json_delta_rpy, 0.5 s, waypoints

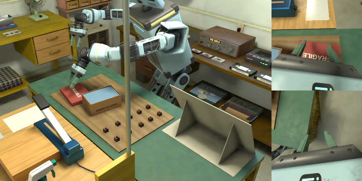R 532 -325 131, 38 33 -87, 66 -75 0, 50. L 678 179 100, 65 25 -72, 17 -97 -18, 70. Base. Camera 874 1667 966, -33 -78 -53, -92 39 0

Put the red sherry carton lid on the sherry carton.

{"right": {"position": {"x": 0.1, "y": 0.4, "z": 0.0}, "rotation": {"roll": 0.0, "pitch": 0.1, "yaw": 0.0}}, "left": {"position": {"x": 33.3, "y": -12.9, "z": -21.0}, "rotation": {"roll": -10.6, "pitch": -0.8, "yaw": 0.8}}, "base": {"forward": -0.1, "left": 0.2, "turn_left": 0.0}}
